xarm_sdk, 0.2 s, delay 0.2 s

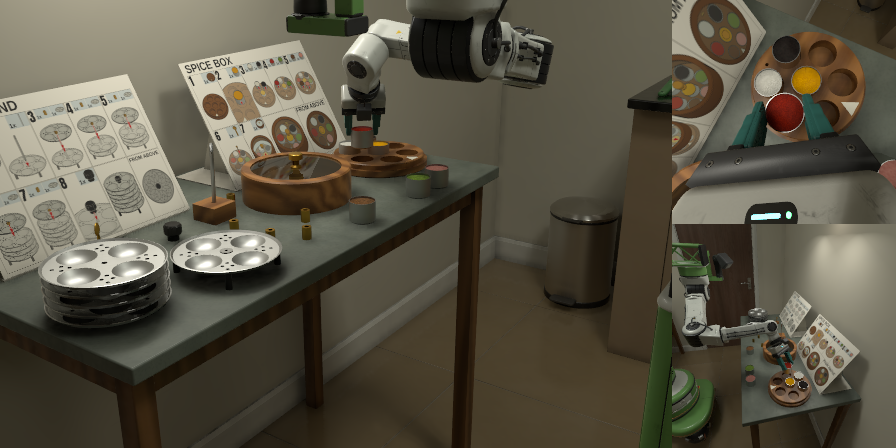R 787 -436 104, 37 -48 -79, -80 -60 0, 50. Base. Camera -216 1054 546, 55 -76 -35, -81 -58 -2
arm.set_servo_cartesian([787.3, -436.2, 104.1, 179.9, -37.3, -52.8])
arm.set_gripper_position(456)
base.move(0.0, 0.0, 0.0)

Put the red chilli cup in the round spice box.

arm.set_servo_cartesian([788.4, -434.8, 102.8, 180.0, -37.4, -52.5])
arm.set_gripper_position(365)
